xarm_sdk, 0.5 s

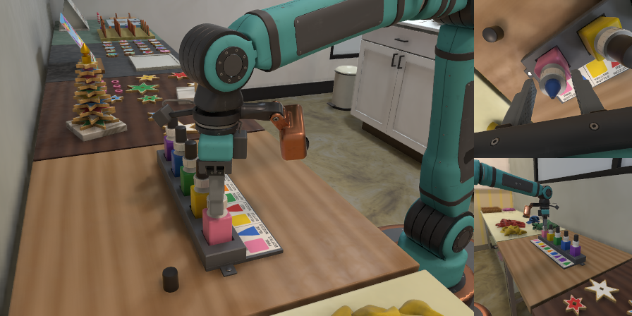R 676 266 107, 0 0 -100, -12 -99 0, 47. Base. Camera 717 821 454, -11 -89 -44, -99 12 2
arm.set_servo_cartesian([675.8, 266.4, 106.9, -179.9, 0.0, -7.2])
arm.set_gripper_position(362)
base.move(0.0, 0.0, 0.0)

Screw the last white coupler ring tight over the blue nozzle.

arm.set_servo_cartesian([675.9, 266.5, 106.2, -180.1, 0.0, -35.5])
arm.set_gripper_position(176)
